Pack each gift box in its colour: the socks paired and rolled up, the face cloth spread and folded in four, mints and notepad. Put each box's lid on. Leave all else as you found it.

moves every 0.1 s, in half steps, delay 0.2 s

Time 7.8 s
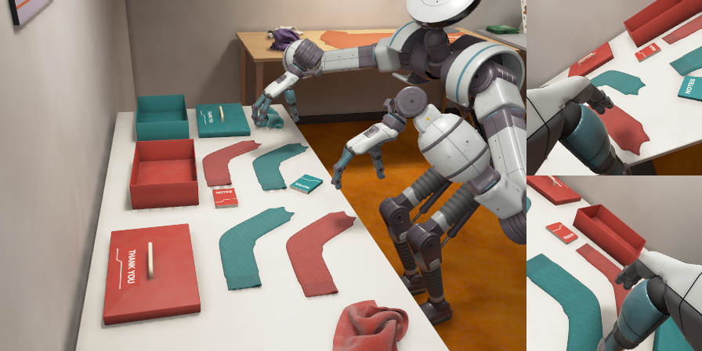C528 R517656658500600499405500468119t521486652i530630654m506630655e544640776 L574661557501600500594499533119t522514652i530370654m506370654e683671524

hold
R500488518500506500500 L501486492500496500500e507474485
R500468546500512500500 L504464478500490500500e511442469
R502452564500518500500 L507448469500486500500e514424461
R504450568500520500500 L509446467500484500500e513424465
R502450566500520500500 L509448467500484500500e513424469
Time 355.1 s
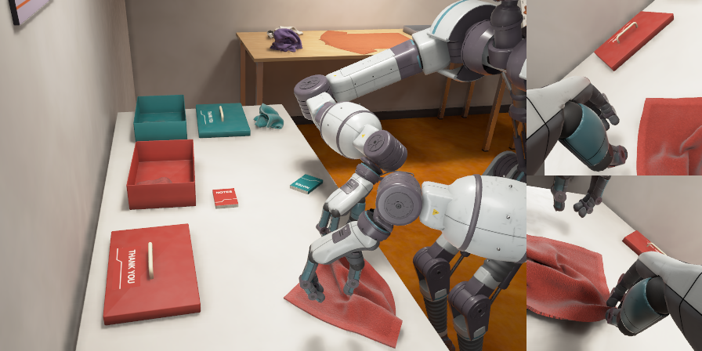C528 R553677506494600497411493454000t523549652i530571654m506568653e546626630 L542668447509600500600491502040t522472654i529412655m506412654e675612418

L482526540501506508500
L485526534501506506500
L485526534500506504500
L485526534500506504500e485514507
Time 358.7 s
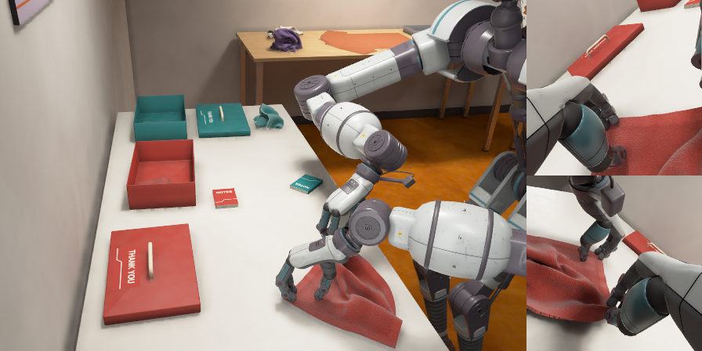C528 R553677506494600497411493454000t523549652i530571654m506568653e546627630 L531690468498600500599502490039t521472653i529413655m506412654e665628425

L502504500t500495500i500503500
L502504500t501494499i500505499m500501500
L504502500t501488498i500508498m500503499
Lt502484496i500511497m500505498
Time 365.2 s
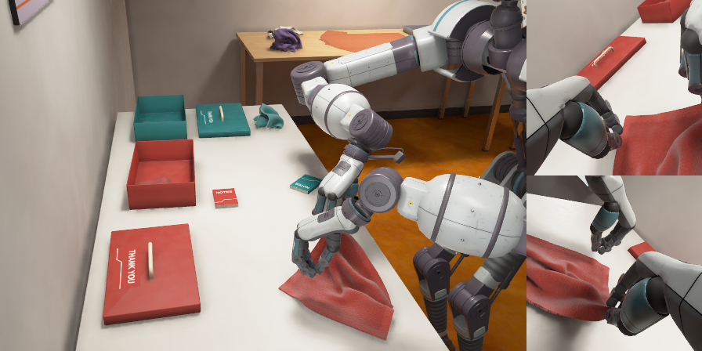C528 R550667511497600498421496438000t523550652i530571654m506568653e543617640 L535673470500600500599500488000t521451652i530433654m506434654e667621422

L490512501500524500500t501505500i500495500m500494500
L492514501500524500500t501502500i500499500m500497500
L492514503500526498500t501504500i500496500m500495500
L490512503500526498500t500502500i500498500m500498500
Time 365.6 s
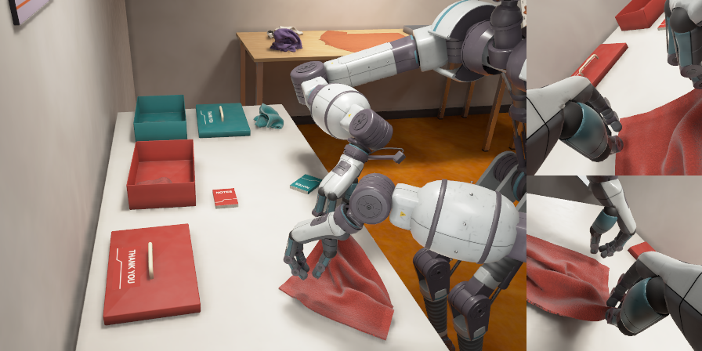C528 R550667511497600498421496438000t523550652i530571654m506568653e543617640 L533676470501600499595499469009t521457653i530427654m506428654e664621423

L490514503500524500500t500505500i500495500m500495500
L492514501500524500500t500502500i500498500m500498500
L494516501500518500500t500505500i500496500m500496500
L496518500500512500500t500502500i500498500m500498500
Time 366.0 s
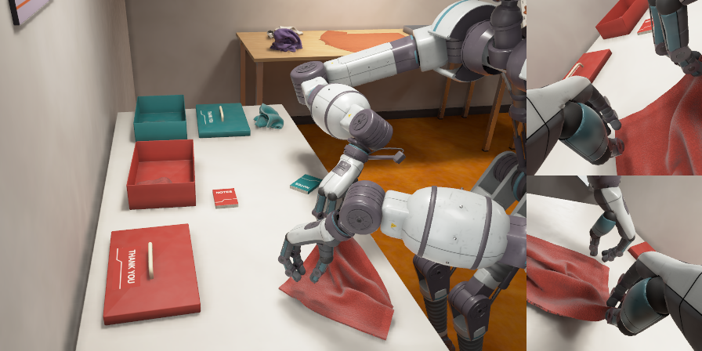C528 R550667511497600498421496438000t523550652i530571654m506568653e543617640 L531679471501600499587499451017t521460653i530424654m506423654e660622424

L498520502500510498500t500505500i500495500m500495500
L496518500500508498500t500502500i500498500m500498500
L496518500500508500500t500505500i500495500m500496500
L498518502500508500500t500502500i500498500m500498500e492502503
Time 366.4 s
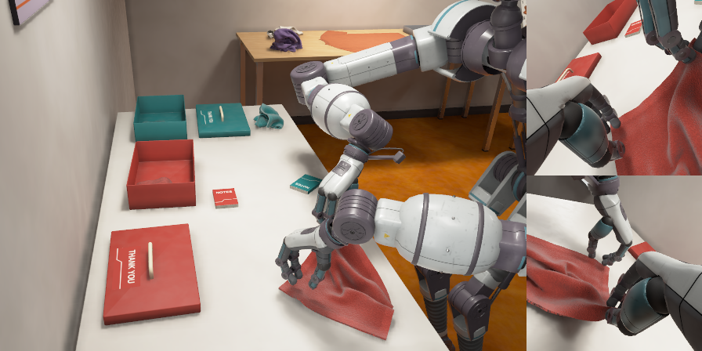C528 R550667511497600498421496438000t523550652i530571654m506568653e543617640 L530682471502600499581498442025t521464653i530420654m506419654e658624426

L498518502500510500500t500505500i500495500m500495500e492502503
L496516500500508500500t500507500i500493500m500493500e492504505
L498512500500504500500t500510500i500491500m500490500
Lt500510500i500491500m500491500
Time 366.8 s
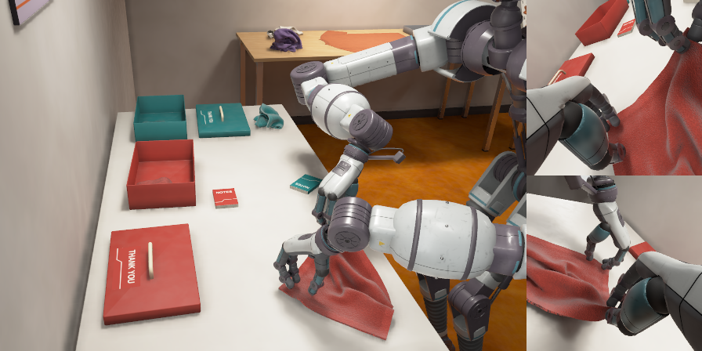C528 R550668511497600498421496438000t523550652i530571654m506568653e543618640 L530686471502600499577498436033t521468653i530415654m506415654e656625427

hold
hold
hold
L500504500
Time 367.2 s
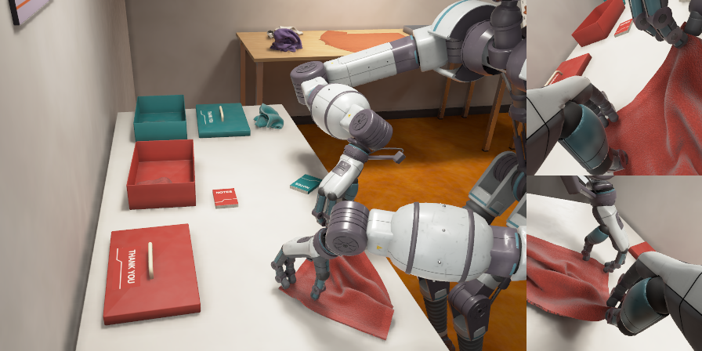C528 R550667511497600498421496438000t523550652i530571654m506568653e543617640 L529688471502600499576498435054t521479653i530405654m506405654e655626427

L500508500
L500512500
L500510500
L500506500
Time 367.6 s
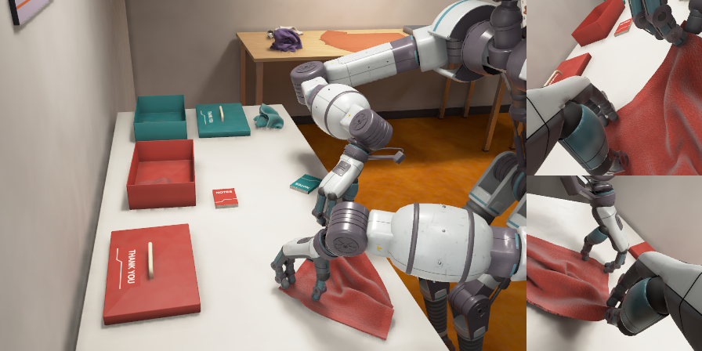C528 R550667511497600498421496438000t523550652i530571654m506568653e543617640 L529689471502600499576498435056t521480653i530404654m506404654e655626428

Lt501500500
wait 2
Lm500499501
Li499500501
Lt500499501
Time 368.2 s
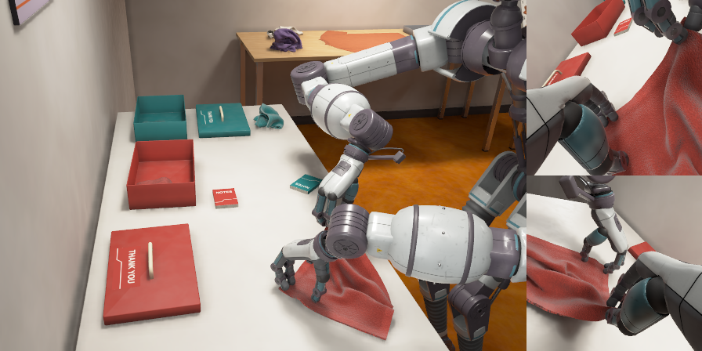C528 R550667511497600498421496438000t523550652i530571654m506568653e543617640 L529690471501600499576499435056t521480653i530404655m506404655e655626428

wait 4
Li500499499
Lm501499500
Lt501500499
L500506500
hold
Lm499500500
L500506500502502502500t500499500i500501500
L502506498505500506500i500500501
L502506498505500506500
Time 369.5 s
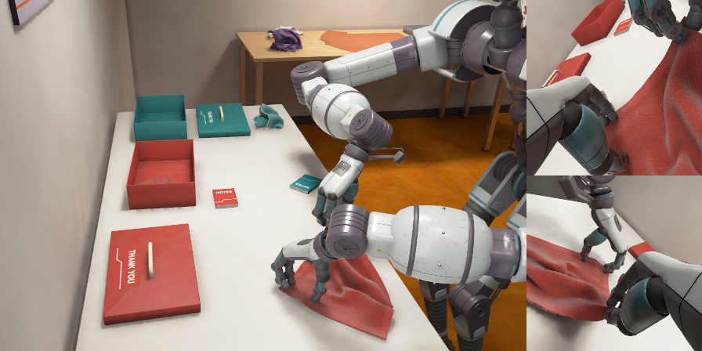C528 R550667511497600498421496438000t523550652i530571654m506568653e543617640 L529690471501600499576499435056t522480653i529404654m506404654e655626428

L502506498t500492500i500504500m500502500
Lt500485498i500510498m500505499
Lt501481497i500512498m500507499
Lt501484497i500510498m500507499
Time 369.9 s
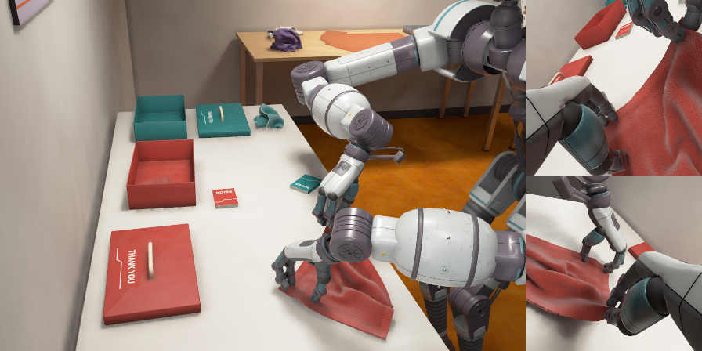C528 R550667511497600498421496438000t523550652i530571654m506568653e543617640 L529690471498600502575502434054t522479653i529405655m505404654e657627427

Lt501491499m500506500
L502504500t500498500i500503500
Lt499502501i500500501
Lt499505501m500502500
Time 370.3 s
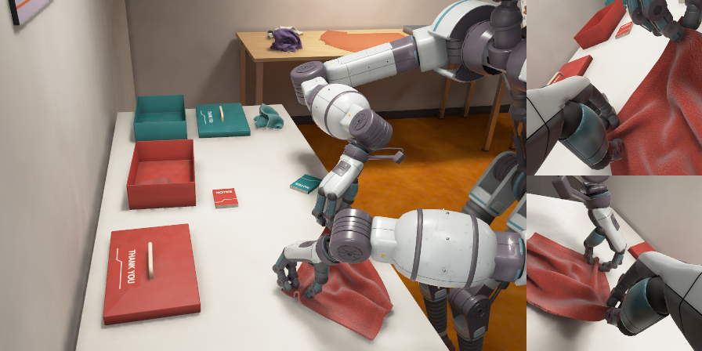C528 R550667511497600498421496438000t523550652i530571654m506568653e543617640 L529690471498600502575502434025t523460650i529417653m506412653e657627428

Lt499505502
L502504498t500506502i500498501m500500501
Lt499507502i500497501
Lt499508502
L502506498t500504502i500500501m500502501
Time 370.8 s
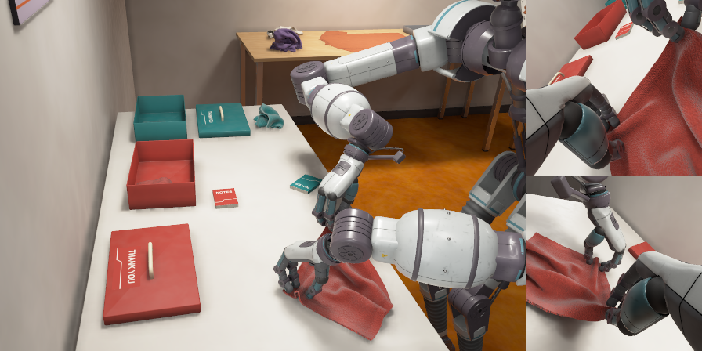C528 R550667511497600498421496438000t523550652i530571654m506568653e543617640 L530690471498600502575503434027t522463652i529417654m506415654e658627427

L504506498t500500501i500501500m500501500
Lt501493499i500506499m500503499
Lt501489497i500508498m500505498
Lt501494498i500505499m500503499
Lt500499500i501500500m500501500
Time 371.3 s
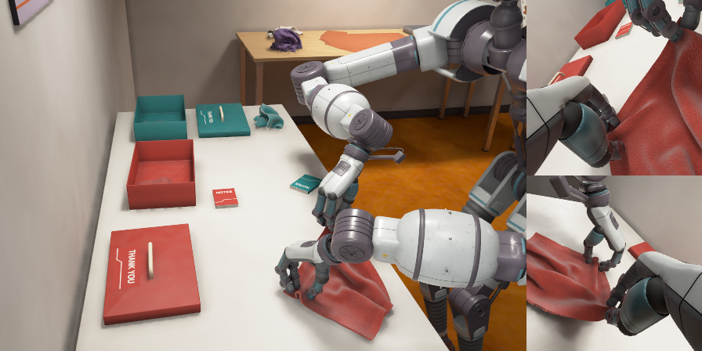C528 R550667511497600498421496438000t523550652i530571654m506568653e543617640 L530690470498600502576503434026t521463653i529417654m506416654e658627427

Lt499504502
Lt499505502i500497501m500499501
hold
Li500499501m500500501
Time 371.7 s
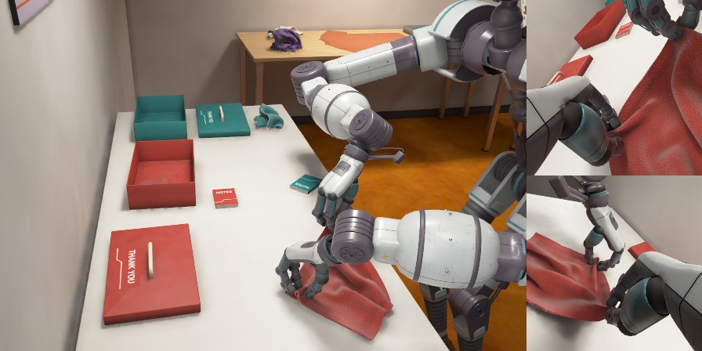C528 R550667511497600498421496438000t523550652i530571654m506568653e543617640 L530690471498600502576503434018t522458652i530420654m506419654e658627427

hold
Lt500502500i500501500m500501500
hold
Lt500499500i500503499m500502499
Lt501493499i500506499m500504499
L502504500t501486496i500510497m500505498
Lt501486496i500509498m500505499
Li500507498
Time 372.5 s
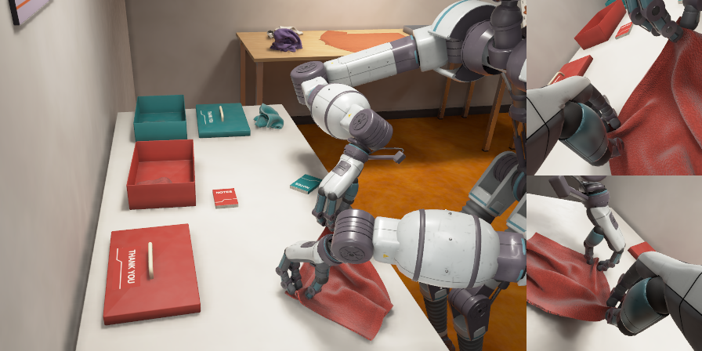C528 R550667511497600498421496438000t523550652i530571654m506568653e543617640 L530690470498600502576503434016t522458652i530422654m506421654e658627427

L500502500m500503500
Lt501492497i500507498m501503499
hold
Lm500503499
L502500498t500491498
hold
